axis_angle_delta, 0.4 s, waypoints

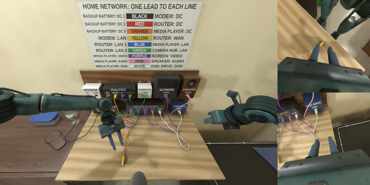R 422 -342 217, 50 0 -86, 0 -100 0, 30. L 360 100 121, -43 -27 -86, -54 84 1, 28. Base. Head 0 34. Camera 118 0 589, 83 0 -56, 0 -100 0

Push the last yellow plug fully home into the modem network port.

right position: 0.0 0.0 0.0
left position: -0.6 -1.4 -4.4; rotation: 0.00 0.01 -1.00 25.3
